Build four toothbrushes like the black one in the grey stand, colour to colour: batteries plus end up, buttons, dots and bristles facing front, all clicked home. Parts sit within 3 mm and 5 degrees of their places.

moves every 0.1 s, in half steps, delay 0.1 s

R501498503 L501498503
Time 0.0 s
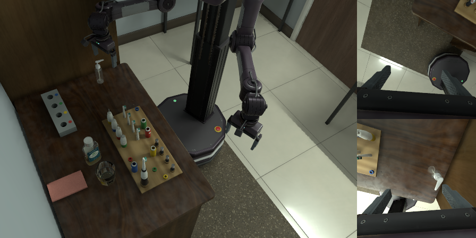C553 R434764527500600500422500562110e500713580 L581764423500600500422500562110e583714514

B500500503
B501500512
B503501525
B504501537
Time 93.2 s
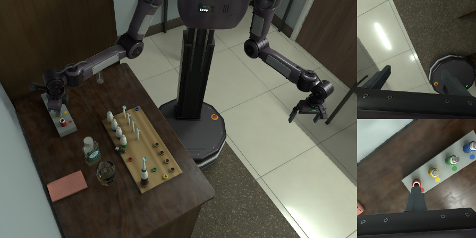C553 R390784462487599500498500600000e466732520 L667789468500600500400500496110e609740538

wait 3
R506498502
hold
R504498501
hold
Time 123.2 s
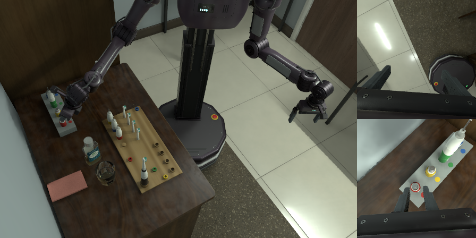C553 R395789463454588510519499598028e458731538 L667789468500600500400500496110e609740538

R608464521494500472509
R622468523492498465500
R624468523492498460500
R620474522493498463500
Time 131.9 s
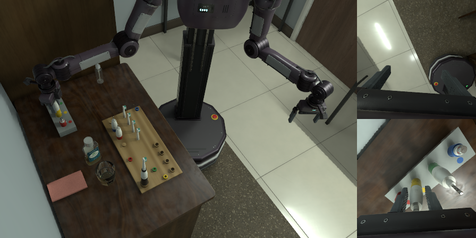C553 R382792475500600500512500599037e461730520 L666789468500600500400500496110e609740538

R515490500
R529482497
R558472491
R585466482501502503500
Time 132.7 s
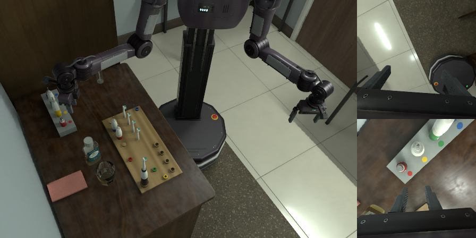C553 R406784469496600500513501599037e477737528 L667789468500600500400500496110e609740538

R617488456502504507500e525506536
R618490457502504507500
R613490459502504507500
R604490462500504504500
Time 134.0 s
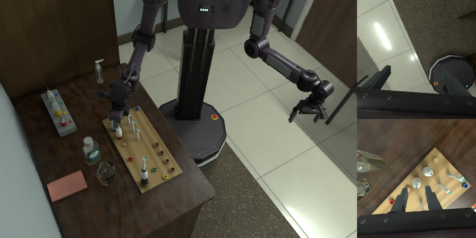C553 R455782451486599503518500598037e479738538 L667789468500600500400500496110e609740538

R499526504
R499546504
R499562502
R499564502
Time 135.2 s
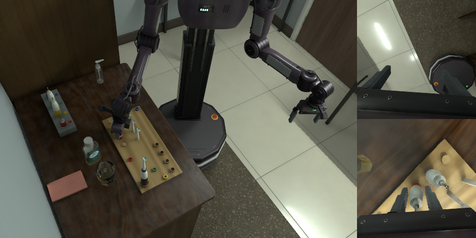C553 R455804451486599503518499598031e484739536 L667789468500600500400500496110e609740538

hold
hold
R501496503
R501484503
R499466502
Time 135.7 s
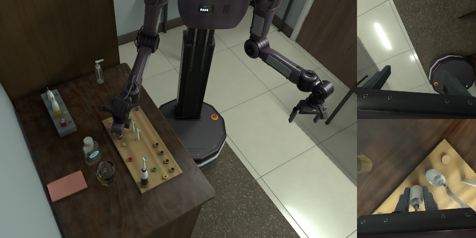C553 R455804451487599503518500598026e484739537 L667789468500600500400500496110e609740538

R500438500
R497416501
R481412505500500500500
R457420511
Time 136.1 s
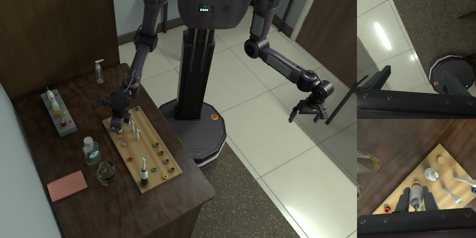C553 R455792451486599503518500598026e481739538 L667789468500600500400500496110e609740538

R425436515
R396454519
R382476522
R377488522
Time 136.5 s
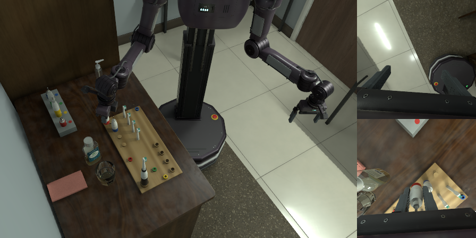C553 R439778454487599503518500598026e478738536 L667789469500600500400500496110e609740538

R375496523
R375500523
R381506524
R390512523
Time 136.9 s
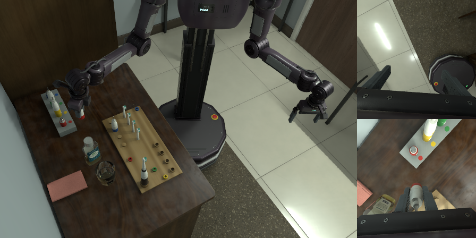C553 R412777458487599503518500598026e473736528 L667789468500600500400500496110e609740538

R414522517
R439528512
R467528508
R487520506
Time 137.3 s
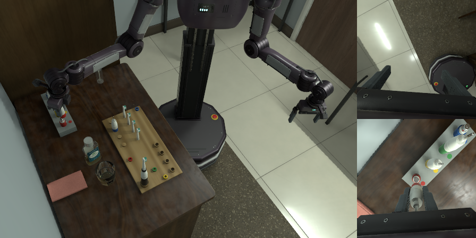C553 R392781462487599503518500598026e465732522 L667789468500600500400500496110e609740538

R499510504
hold
hold
hold
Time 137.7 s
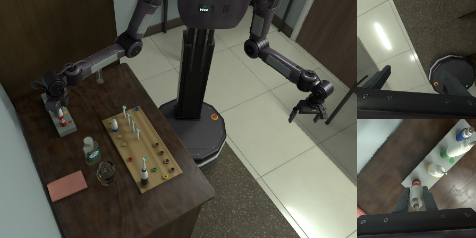C553 R390785462486599503518500598026e465732522 L667789468500600500400500496110e609740538

R502506501
R503514499
R502518501500498500500
R502516501
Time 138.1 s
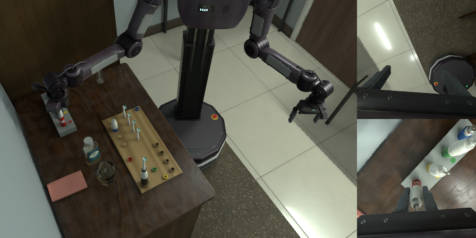C553 R390787462487599503518500598026e465732521 L667789468500600500400500496110e609740538

R501512503500500500500
R501506503
R501504503
R502504501
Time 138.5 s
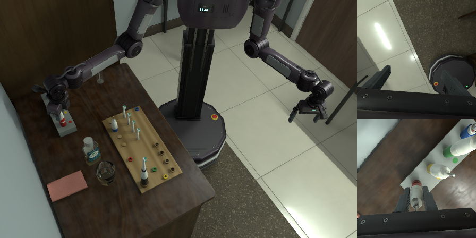C553 R390790462487599503518499598026e465732521 L667789468500600500400500496110e609740538

R502504501
R501504503
hold
hold
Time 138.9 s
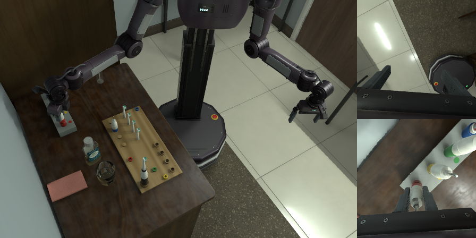C553 R390791462487599503518499598026e465732521 L667789468500600500400500496110e609740538

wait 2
R502502501
R502508501
R501510503
R501512503
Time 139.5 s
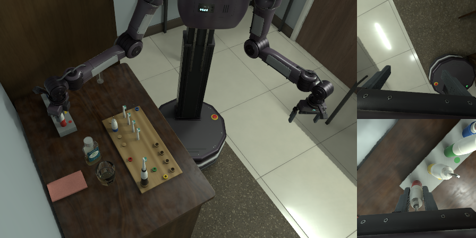C553 R390792462486599503518499598026e465732521 L667789469500600500400500496110e609740538

R502512501
hold
R501506503
R501498503
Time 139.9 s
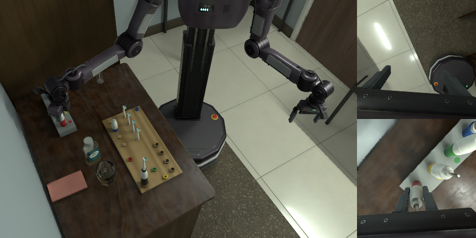C553 R390792462486599503518499598026e465732521 L667789469500600500400500496110e609740538

R501492503
R501486503
R501484503
R501486503
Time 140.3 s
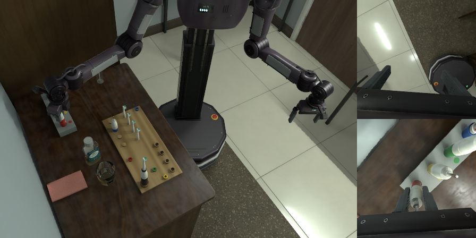C553 R390791462487599503518499598026e465732521 L667789468500600500400500496110e609740538

R501490503
hold
R502498501
hold
hold
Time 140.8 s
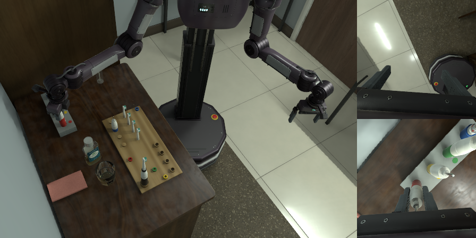C553 R390789462487599503518499598026e465732521 L667789468500600500400500496110e609740538

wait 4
R503502503
R503510503
R501512503500498500500
R502506501500498500515
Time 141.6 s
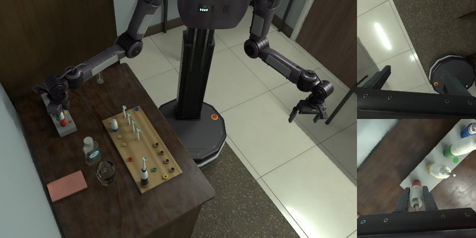C553 R390791462487599503518499598026e465732521 L667789468500600500400500496110e609740538

R502500501500500500511
hold
hold
R501498503
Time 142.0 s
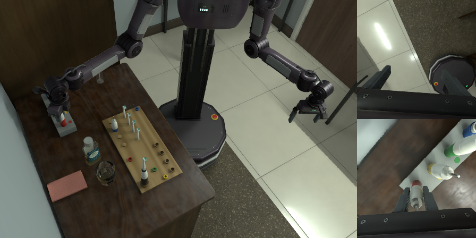C553 R390792462487599503517499599034e465732521 L667789468500600500400500496110e609740538

hold
R504498501
R513492501
R527484498
R553474495500494500500
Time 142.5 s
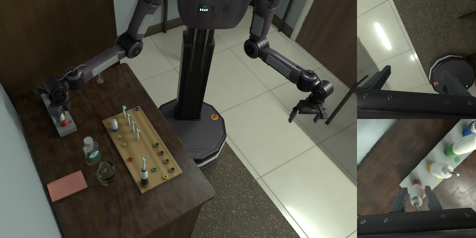C553 R391791462487599503517499599037e466732521 L667789468500600500400500496110e609740538

R579470495500488500500
R601472499500478500500
R616476501500468500500
R620480502500464500500
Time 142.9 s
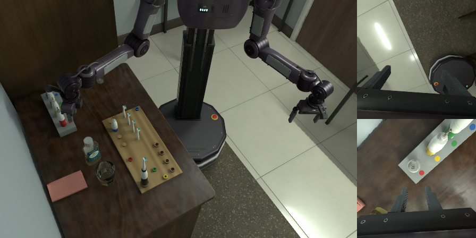C553 R407786461486599502508499600037e474737529 L667789468500600500400500496110e609740538

R620480502500462500500
R613482502500464500500e547508544
R603484502501468498500e539504537
R585490502499476497500
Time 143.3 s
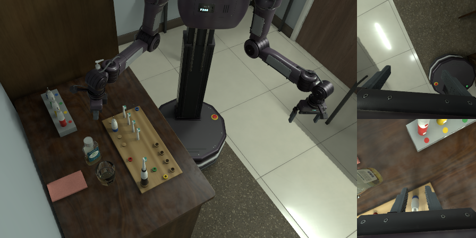C553 R433781461485599498480499598037e485739541 L667789469500600500400500496110e609740538

R566498501499484497500
R540506501500490500500
R521512502
hold
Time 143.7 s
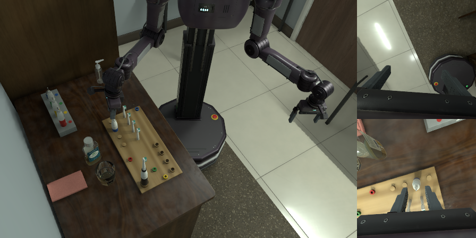C553 R448781461486599495467500594037e489739547 L667789468500600500400500496110e609740538

hold
R499500502
hold
hold
hold
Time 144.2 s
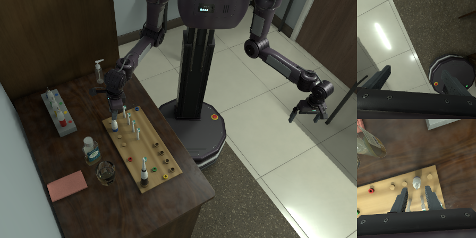C553 R449782461486599495467500594037e489739548 L667789468500600500400500496110e609740538

hold
R497500501
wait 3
R499512502
R499528502
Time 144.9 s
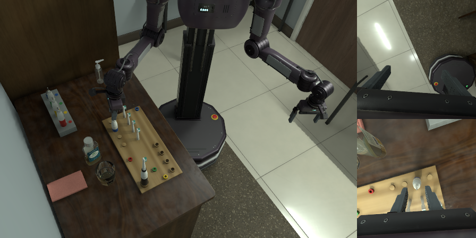C553 R449782461486599495467500594037e489739548 L667789468500600500400500496110e609740538

R499548504
R499560502
R499562502
R499556502
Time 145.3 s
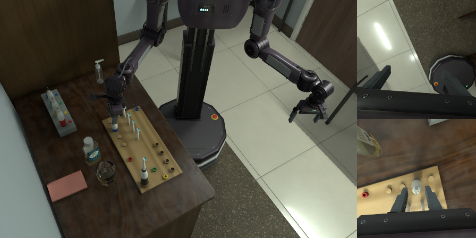C553 R448792461486599496467500594037e489739548 L667789469500600500400500496110e609740538

R499546502
R499534502
R499522502
R501514503500498500477
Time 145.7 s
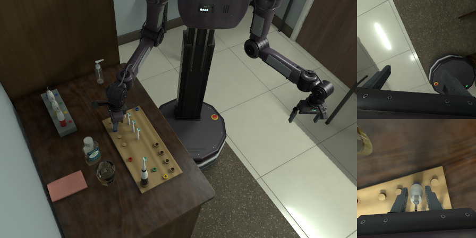C553 R448802461486599496467500594037e488739548 L667789468500600500400500496110e609740538

hold
hold
hold
hold
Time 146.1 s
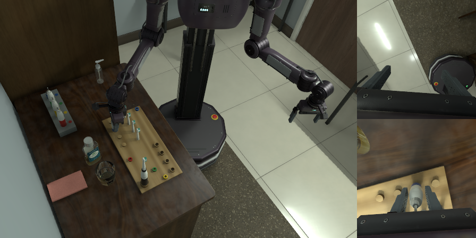C553 R449804462486599496466499594031e488739548 L667789468500600500400500496110e609740538

hold
R499498502
R499486502
R499468502
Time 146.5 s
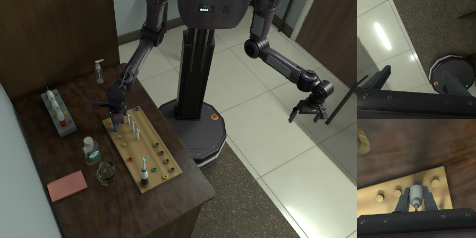C553 R448804462487599496466499594026e488739548 L667789468500600500400500496110e609740538

R493450506
R483438517
R460442540
R437456561
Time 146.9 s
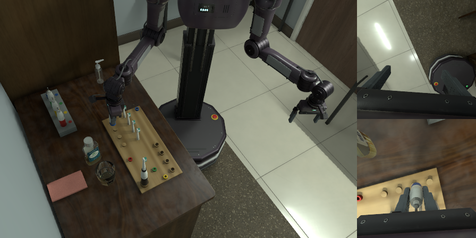C553 R446793464486599495466500594026e489739549 L667789468500600500400500496110e609740538

R420470576
R413480584
R410488585500500500500
R410490585
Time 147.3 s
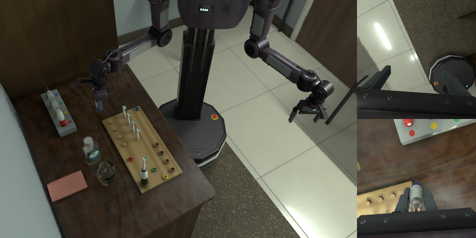C553 R428787481487599495466500594026e497739549 L667789469500600500400500496110e609740538

R408490584
R405488583
R400488579
R395488570
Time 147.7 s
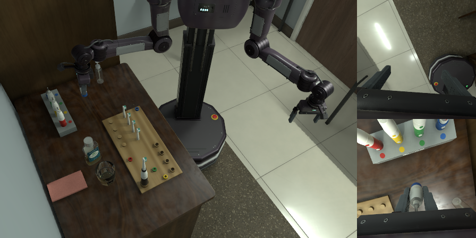C553 R408785499487599495466500594026e497740540 L667789468500600500400500496110e610740538

R389488553
R387488535
R393488505
R400490480
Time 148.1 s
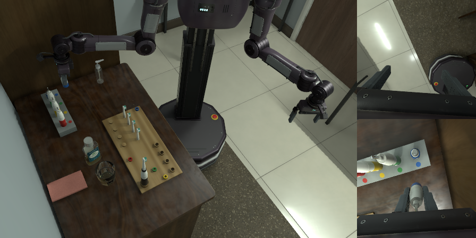C553 R384783508488599495466500594026e480738533 L667789468500600500400500496110e610740538

R419496470501498503500
R438502473
R462506483499500502500
R482508491
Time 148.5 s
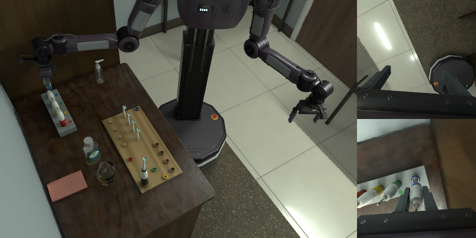C553 R367783502487599496465500594026e462733530 L666789468500600500400500496110e610740538

R494506498
R500500500
hold
hold
hold
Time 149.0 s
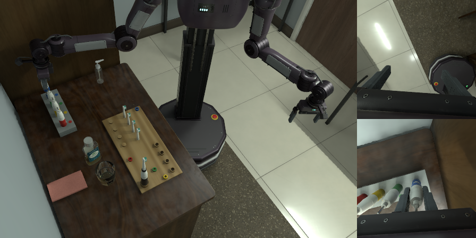C553 R366785502487599495465500594026e460731530 L667789468500600500400500496110e610740538

hold
hold
R504496501
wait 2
R502498501
hold
R502502501
R501510503
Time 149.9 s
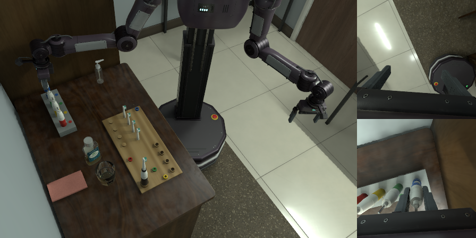C553 R366785501487599495465500594026e460731530 L667789468500600500400500496110e610740538

R501516503502498501500
R502518501
R502514501
R503510503
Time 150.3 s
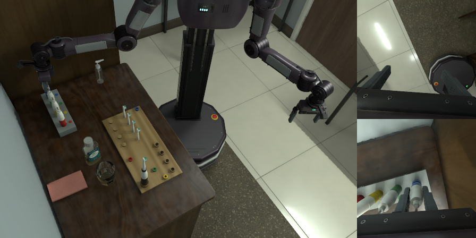C553 R366788501487599496464499593026e459731530 L667789468500600500400500496110e610740538

R501506503
R501504503
R502502501
R502504501
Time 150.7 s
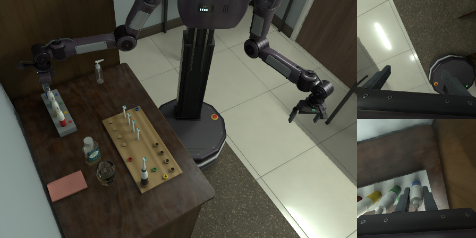C553 R366790501487599496464499593026e459731531 L667789468500600500400500496110e610740538

hold
R501500503
hold
hold
hold
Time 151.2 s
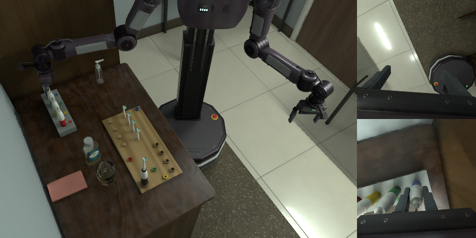C553 R366791501487599496464499593026e459731531 L667789468500600500400500496110e610740538

R504502501
R504508501
R501510503
R501512503
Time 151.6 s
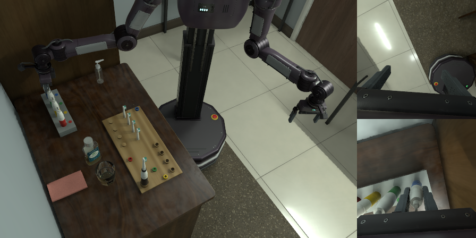C553 R366792501486599496464499593026e459731531 L667789468500600500400500496110e610740538

R502512501
hold
R501506503
R501498503
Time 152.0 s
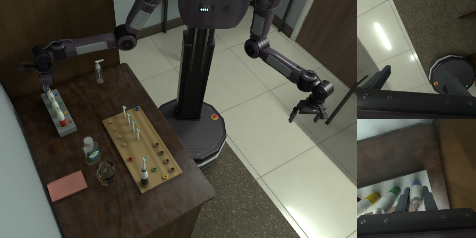C553 R366792501486599496464499593026e459731531 L667789469500600500400500496110e610740538

R502492501
R502486501
R503484503
R503486503
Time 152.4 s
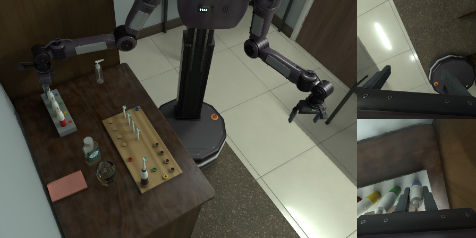C553 R366791501487599496464499593026e459731531 L666789468500600500400500496110e610740538

R502490501
hold
hold
hold
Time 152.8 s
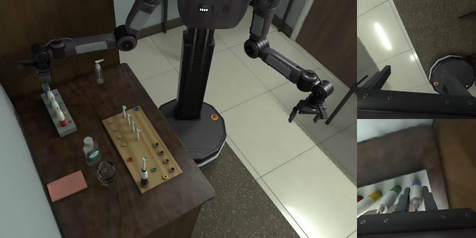C553 R366789501487599496464499593026e459731530 L667789468500600500400500496110e610740538

hold
R503504503
R503512503
R501512503
R502506501500500500515
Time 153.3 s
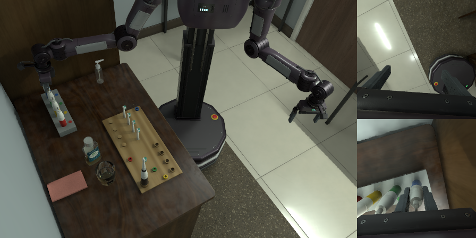C553 R366791501487599496464499593026e460731531 L667789468500600500400500496110e610740538

R502502501500500500511
hold
hold
hold
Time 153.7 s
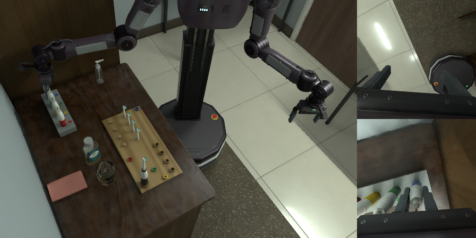C553 R366792501487599496464499593026e459731531 L667789468500600500400500496110e610740538

hold
R503496503
R512490507
R524484510
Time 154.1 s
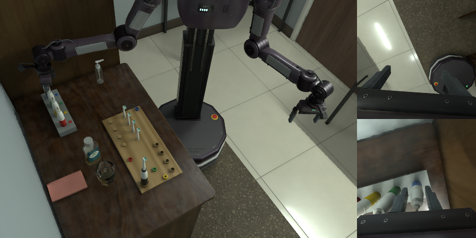C553 R366792501487599496464499593037e459731531 L667789468500600500400500496110e610740538

R546476508
R567474499
R583482475499498497500
R593492451499496497500
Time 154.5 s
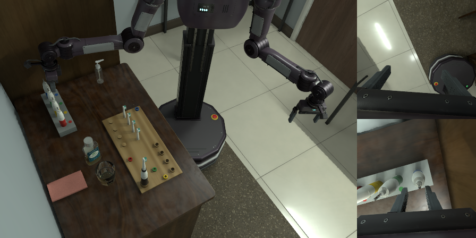C553 R376788502487599496464499593037e469735532 L667789469500600500400500496110e610740538

R596504433501496496500
R592512425501496496500
R589512423501494496500
R589514423501494496500
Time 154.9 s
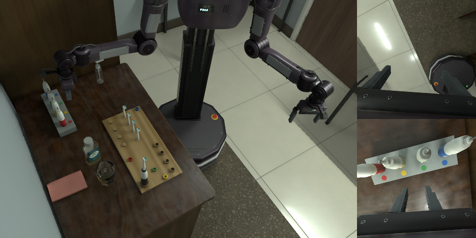C553 R396788489489599496462499592037e481739533 L667789468500600500400500496110e610740538

R589514421500494494500
R587514421500494494493
R587514421501494496500
R587514421501494496500
